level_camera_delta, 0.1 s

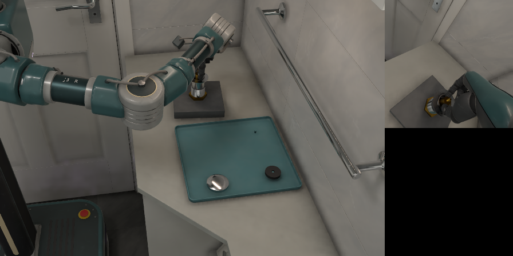R 26 762 1088, 0 100 -1, -30 1 95, 6, tips 14 32 124, 16 61 125, 7 44 68, -10 40 60, -21 40 54. Base. Camera 879, 1 67 74, 100 -1 0

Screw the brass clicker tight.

R500501500500545500494t502510498i501493497m500500497r500500497l500500498 B500500500
